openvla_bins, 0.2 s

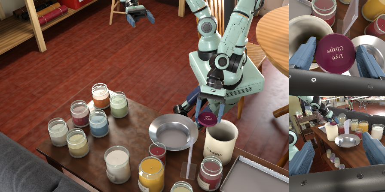R -7 -368 1530, 39 66 -65, -92 22 -33, 94. L 254 84 1235, -19 98 6, -95 -20 25, 78. Camera 1090, -3 -75 -66

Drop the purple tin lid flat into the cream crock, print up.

128 128 128 128 128 128 255 149 143 121 128 125 125 185
